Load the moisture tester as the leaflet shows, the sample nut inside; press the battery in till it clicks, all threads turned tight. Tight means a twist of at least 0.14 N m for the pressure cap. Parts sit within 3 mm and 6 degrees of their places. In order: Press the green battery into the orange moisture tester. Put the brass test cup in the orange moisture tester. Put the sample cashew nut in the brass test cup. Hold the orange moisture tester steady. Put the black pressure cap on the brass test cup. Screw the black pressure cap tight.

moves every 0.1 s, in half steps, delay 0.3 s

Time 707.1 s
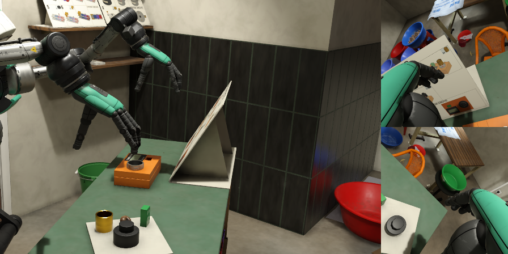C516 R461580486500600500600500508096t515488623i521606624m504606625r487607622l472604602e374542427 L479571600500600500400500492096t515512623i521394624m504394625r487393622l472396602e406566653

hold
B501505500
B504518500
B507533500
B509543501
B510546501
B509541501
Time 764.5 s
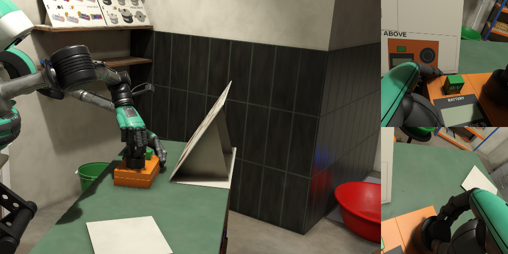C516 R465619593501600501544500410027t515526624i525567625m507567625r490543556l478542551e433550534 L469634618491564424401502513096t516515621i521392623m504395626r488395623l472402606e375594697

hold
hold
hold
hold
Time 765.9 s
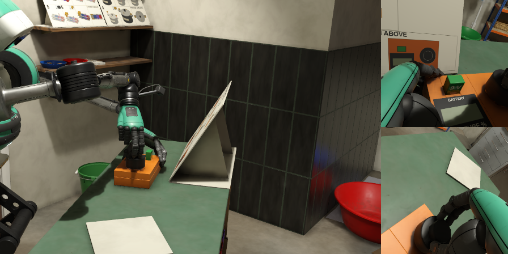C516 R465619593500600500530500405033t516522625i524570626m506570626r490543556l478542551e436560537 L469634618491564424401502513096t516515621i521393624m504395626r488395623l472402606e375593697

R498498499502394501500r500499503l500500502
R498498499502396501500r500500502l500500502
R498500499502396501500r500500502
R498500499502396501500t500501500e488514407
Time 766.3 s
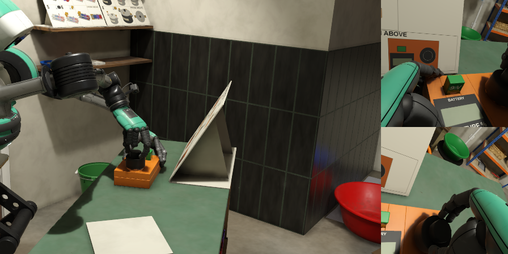C516 R465619593500600499588500452045t515517625i523576626m506577626r490541562l478540556e436552522 L469634618491564424401502513096t516515621i521393624m504395626r488395623l472402606e375594697

R498498499503396499500r500500502l501500501
R498498499503396499500e485526427
R501500498502404501500l500500501
R503500499502412501500l500499501
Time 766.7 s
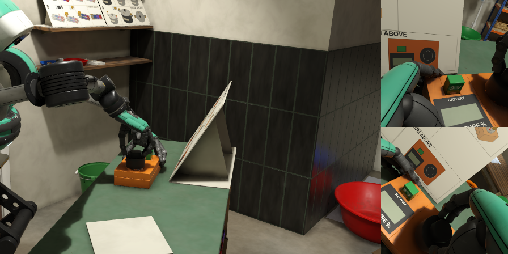C516 R465619593500600499596501529044t515517625i523576626m506576626r490541564l478540558e435553502 L469634618491564424401502513096t516515621i521393624m504395626r488395623l472402606e375593697

R503500499503416502500
R503498499503418502500
R503500499502416501500
R501500498500408500500
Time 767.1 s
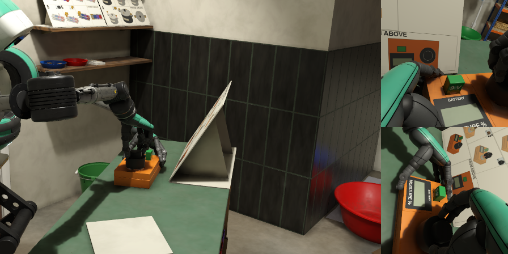C516 R465619593501600499551501586044t515517625i523576626m506576626r490541566l478540559e433559490 L469634618491564424401502513096t516515621i521393624m504395626r488395623l472402606e375593697

R500500500499398502500
R499500502499394502500
R499500502501394503500e520516598
R500500500499394502500
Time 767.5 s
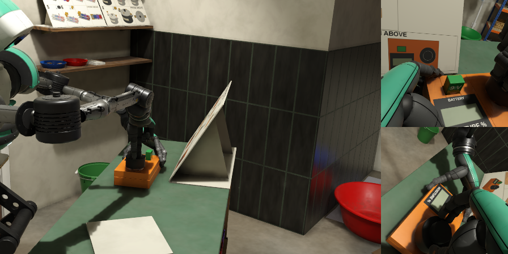C516 R465619593501600499488501599044t515517625i523576626m506576626r490541566l479539559e435571493 L469634618491564424401502513096t516515621i521393624m504395626r488395623l472402606e375593697

R500498500498394499500
R499500502497394501500e494488619
R499500502497398501500
R498498499497416501500e482474590
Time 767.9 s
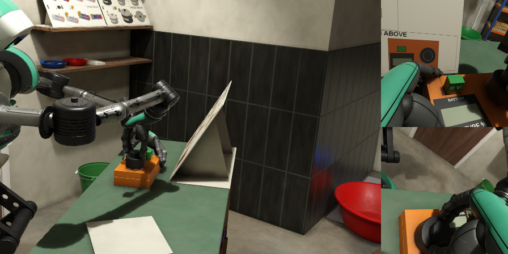C516 R465619593501600500421500561044t515517625i523576626m506576626r490541566l479539559e439575513 L469634618491564424401502513096t516515621i521393624m504395626r488395623l472402606e375593697

R498498499496440499500e482464562
R499496497497468498500
hold
hold
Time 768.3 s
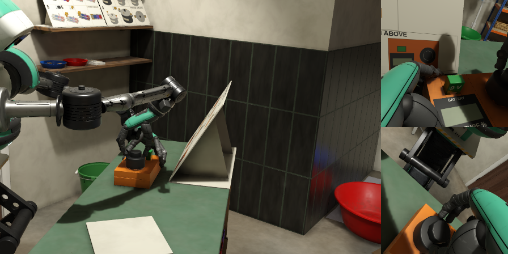C516 R465619593499600501400499492044t515517625i523576626m506576626r490541566l479539559e437572535 L469634618491564424401502513096t516515621i521393624m504395626r488395623l472402606e375593697

R500500500500500500500
hold
hold
Rt500503500i500496500m500496500
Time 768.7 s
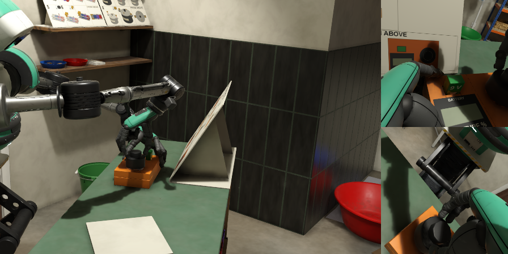C516 R465619593500600500402500478044t515517625i523576626m506576626r490541566l479539559e436569539 L469634618491564424401502513096t516515621i521393624m504395626r488395623l472402606e375593697

Rt500506500i500494500m500494500
Ri500494500m500494500
Rt500505500i500494500m500494500
Rt500505500i500494500m500494500 Li496523505r501508501
Rt499500500i500494500m500497500
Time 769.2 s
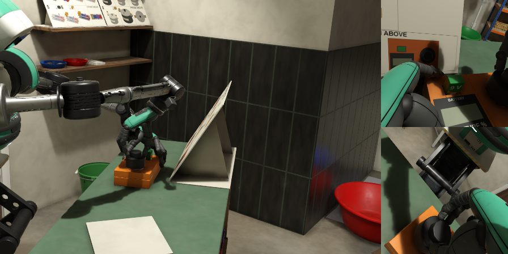C516 R465619593500600500402500478036t515521625i523572626m506572626r490541566l479539559e436569540 L469634618491564424401502513096t516515621i521393624m504395626r488395623l472402606e375593697

Rt500510498i500495499m500495498r500500499
Rt501521494i499490497m499490496r500500497l501500498
R500498500500504500500t503530490i498486495m499486494
R500498500500522500500r500500497l501501497
R498498499500544500500t503529490i498484495m500485494r500500497e511496459
R498498499501572498500l501500498
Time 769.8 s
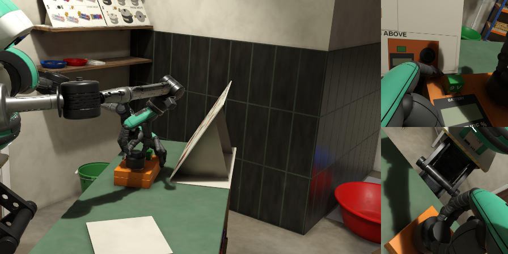C516 R465619593500600500402500478028t515524625i524567626m506567626r490541565l479539559e436569540 L469634618491564424401502513096t516515621i521393624m504395626r488395622l472402606e375594697

R498498499501596498500r500500497l500500498e516498395
R498500499502606501500
R498500499502606501500t504529490r500500497l500500498e497488384
R498500499501606498500
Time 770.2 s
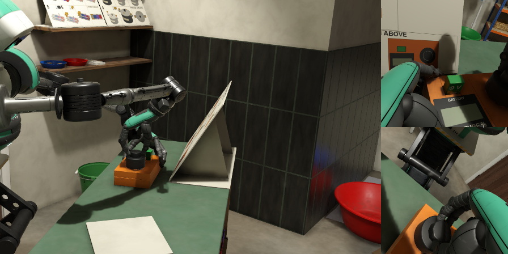C516 R465619593501600500401501510027t515525624i525567626m506567625r490541561l479540556e438569531 L469634618491564424401502513096t516515621i521393624m504395626r488395622l472402606e375594697

R498500499501606498500r500501498l500501498e479470396
R498500499503606499500
R496498499503604499500e471442436
R496498499503592499500t505529490r499501499l500501499e470422465 Le500500500
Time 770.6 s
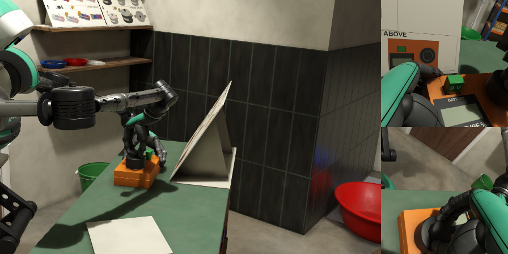C516 R466619593501600499438502578027t515525624i525566625m506567625r490541558l479540553e438567507 L469634618491564424401502513096t516515621i521393624m504395626r488395622l472402606e375593697

R496498499503582499500e467400499
R496498502501576498500
R496498502500570500500e458388554
R494498501500566500500
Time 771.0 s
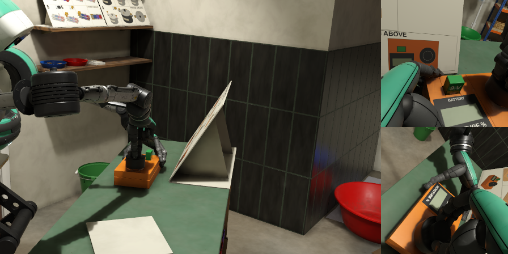C516 R466619593501600499509501600027t514525624i525566625m506567625r490542557l479541552e433554493 L469634618491564424401502513096t516515621i521393624m504395626r488395622l472402606e375593697

R496498499498568499500e461422568
R496500499498574499500t507530490i497485495r500501499e488472543
R497500501498580499500e509504530
R497500501498588499500e525526534
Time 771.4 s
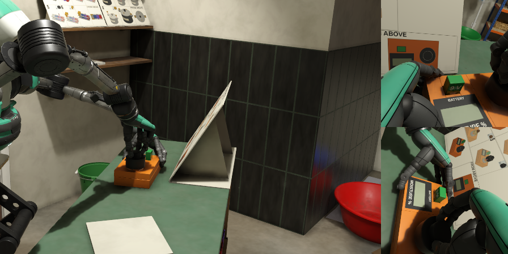C516 R466619593500600500559500581027t514525624i525566625m506567626r490542556l478541551e424531503 L469634618491564424401502513096t516515621i521393624m504395626r488395622l472402606e375594697

R497500501498598499500e541550540
R499500502498604499500e543562554
R499500502498606499500
R499500502498606499500
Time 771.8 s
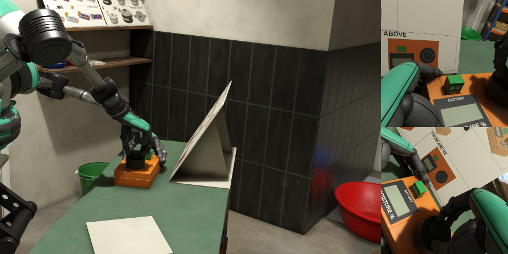C516 R466619593500600500594500533027t516525624i524567626m506567626r490543556l478541551e425530511 L469634618491564424401502513096t516515621i521393624m504395626r488395622l472402606e375593697

R501498503497606498500
R501498503498606499500e522572571
R501498503498606499500e531608550 Le501502498
R500500500498594499500e519594542
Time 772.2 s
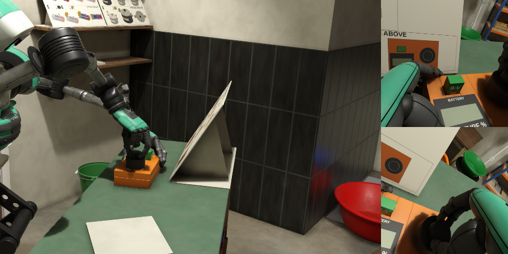C516 R465619593500600500590500456027t516525624i524567626m506567625r490543556l478541551e430540525 L469634618491564424401502513096t516515621i521393624m504395626r488395622l472402606e375594697

R500500500498574499500
R500498500498548499500e495516528
hold
R500498500500504500500
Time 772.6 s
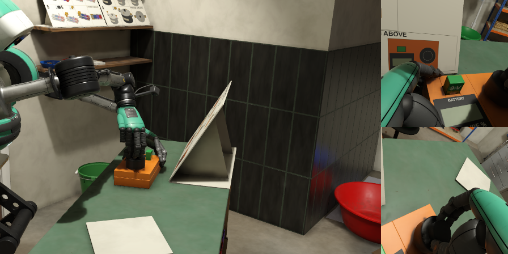C516 R465619593500600500534500406027t516525624i524567626m506567626r490543556l478541551e435557537 L469634618491564424401502513096t516515621i521393624m504395626r488395622l472402606e375594697

hold
hold
Rt502515496i498491498m500492497
R501498498498502499500t500501500i500500501m500499500
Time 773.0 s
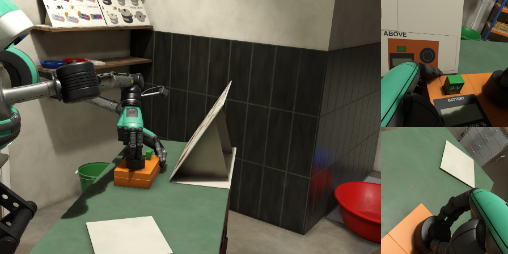C516 R465619593500600499514499401027t516525624i524567626m506567626r490543556l478541551e434559540 L469634618491564424401502513096t516515621i521393624m504395626r488395622l472402606e375594697

Rt500499500i500501500m500501500
R500496500500496500500t500499500i500502500m500502500
R500498500500476500500t501499499i500502499m500502499e506504485 Li498523505m501513501r501507502
R500500500500454500500t501498500i500503500m500502500e511512469
R497502501500426500500t500493500i500507500m500508500r500499504l500499502
